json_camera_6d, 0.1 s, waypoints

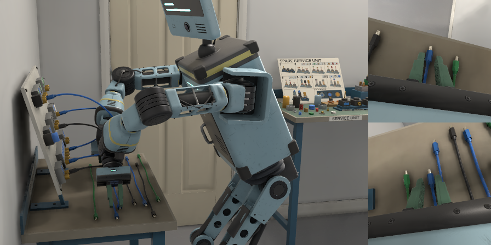R -329 154 2063, -17 53 83, 97 -4 22, 21. L -220 262 1615, 16 85 -50, -97 4 -23, 21. Base. Camera 674, 1 -97 -23
{"right": {"position": [-0.329, 0.154, 2.063], "rotation": [-0.149, -0.848, 0.508, 0.974, -0.038, 0.222], "gripper": 0.021}, "left": {"position": [-0.220, 0.262, 1.615], "rotation": [0.177, -0.522, -0.835, -0.971, 0.043, -0.233], "gripper": 0.021}, "base": [0.000, 0.000, 0.000]}

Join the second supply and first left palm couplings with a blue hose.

{"right": {"position": [-0.330, 0.161, 2.075], "rotation": [-0.149, -0.848, 0.509, 0.975, -0.039, 0.221], "gripper": 0.017}, "left": {"position": [-0.220, 0.274, 1.608], "rotation": [0.175, -0.522, -0.835, -0.971, 0.047, -0.233], "gripper": 0.021}, "base": [0.000, 0.000, 0.000]}
